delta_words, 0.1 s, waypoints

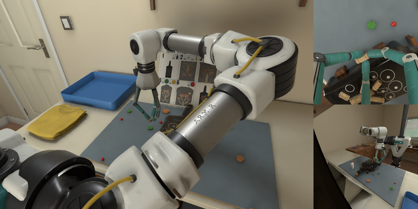R -54 459 602, 0 100 1, 100 0 9, 10, tips 0 -11 199, 9 4 198, -11 7 199. Camera 576, -4 55 83, 100 7 0

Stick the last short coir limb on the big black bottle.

R right 67 up 11 near 37 cw 14 close 10t500505499i496498498m505495498
